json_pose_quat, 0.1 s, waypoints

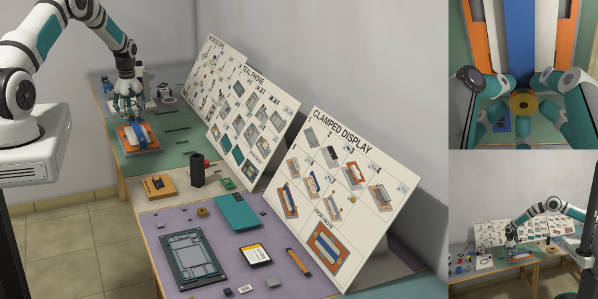R 312 619 63, 0 0 -100, -69 72 0, 37, tips 0 -26 146, 25 -9 146, 15 21 146, -16 22 147, -26 -8 146. Base. Camera 369 -1043 747, 16 88 -46, 98 -18 -1
{"arm": {"position": [0.312, 0.619, 0.063], "rotation": [0.000, 0.375, -0.927, 0.000], "gripper": 0.037, "thumb": [0.000, -0.026, 0.146], "index": [0.025, -0.009, 0.146], "middle": [0.015, 0.021, 0.146], "ring": [-0.016, 0.022, 0.147], "little": [-0.026, -0.008, 0.146]}, "base": [0.000, 0.000, 0.000]}

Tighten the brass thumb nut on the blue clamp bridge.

{"arm": {"rotation": [0.000, 0.648, -0.761, 0.001], "thumb": [0.000, -0.026, 0.147], "index": [0.024, -0.009, 0.145]}, "base": [0.000, -0.001, 0.000]}
